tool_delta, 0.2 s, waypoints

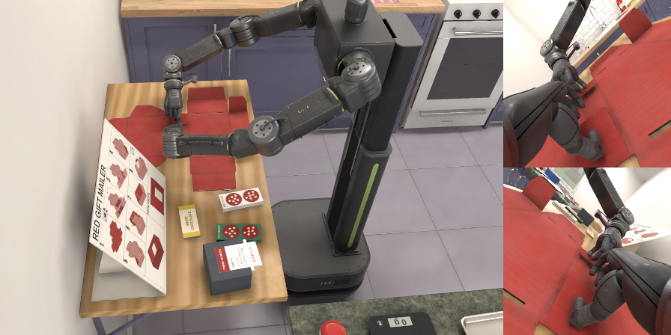R -197 1185 1342, 4 94 -33, 11 -34 -94, 27, tips 15 12 91, 13 65 91, 5 36 63, -8 34 56, -18 33 50. L -185 1186 1242, -3 94 33, 11 33 -94, 26, tips 14 -12 90, 13 -65 91, 5 -37 62, -8 -34 56, -18 -32 50. Base. Camera 1200, 4 72 69, 100 -5 0

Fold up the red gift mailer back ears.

R500496465509500500499t500501500i500499500m500500500r501500499l500500500 L500504465491500500501t501501500i500499500m500500500r500500500l500500500 B500500500
